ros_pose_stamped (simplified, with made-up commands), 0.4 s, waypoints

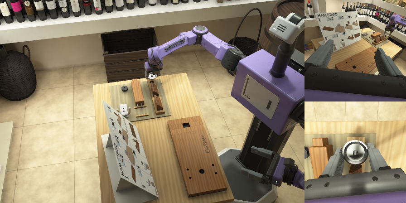R 363 -565 86, -7 -28 -96, -97 24 0, 55. L 488 250 342, 39 -90 -19, -92 -40 1, 94. Camera 1109 550 1311, -38 -56 -73, -82 57 -1
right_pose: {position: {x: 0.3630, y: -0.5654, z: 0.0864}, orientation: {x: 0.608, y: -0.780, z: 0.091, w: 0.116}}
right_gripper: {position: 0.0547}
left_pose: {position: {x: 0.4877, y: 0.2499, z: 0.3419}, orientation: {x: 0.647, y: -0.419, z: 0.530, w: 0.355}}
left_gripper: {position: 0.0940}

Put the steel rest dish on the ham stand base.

right_pose: {position: {x: 0.3661, y: -0.5533, z: 0.1561}, orientation: {x: 0.621, y: -0.770, z: 0.092, w: 0.115}}
right_gripper: {position: 0.0447}
left_pose: {position: {x: 0.4877, y: 0.2501, z: 0.3418}, orientation: {x: 0.647, y: -0.418, z: 0.530, w: 0.354}}
